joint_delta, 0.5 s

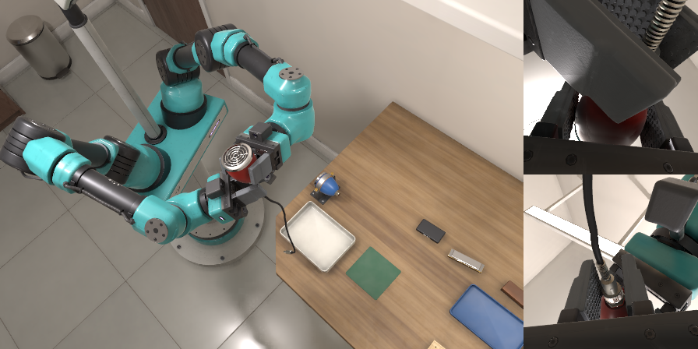R joints 7 10 90 108 49 47, 648 -271 597, 78 54 32, -54 84 -12, 24. L joints -34 52 32 87 65 -94, 629 -277 661, -15 -93 33, 97 -8 22, 60. Camera 952 -580 1396, -33 36 -87, 89 42 -16

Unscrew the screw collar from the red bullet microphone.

R514651187222926840500 L500500499500500501490
